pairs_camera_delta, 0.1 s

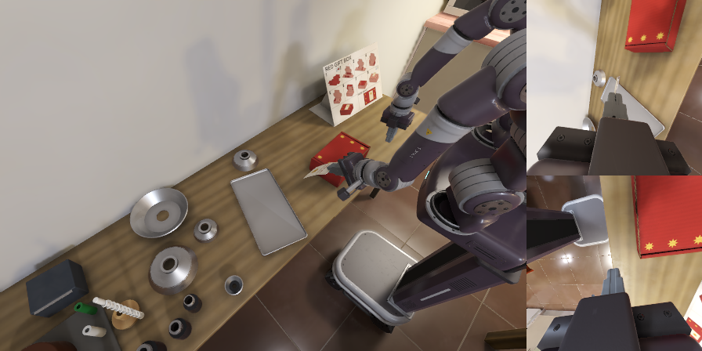R 505 -149 951, 11 67 73, -71 -46 53, 0. L 223 -23 757, -36 -11 93, 46 85 28, 0. Base. Camera 844, -1 -61 -79

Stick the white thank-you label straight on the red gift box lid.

R: position x=-63 y=-13 z=+18 rotation rx=+1.4 ry=-1.6 rz=+1.2 grip=+1 | L: position x=+6 y=-46 z=+53 rotation rx=-1.1 ry=+0.7 rz=-1.1 grip=-1 | base forward=+0 left=+0 turn_left=+0.0
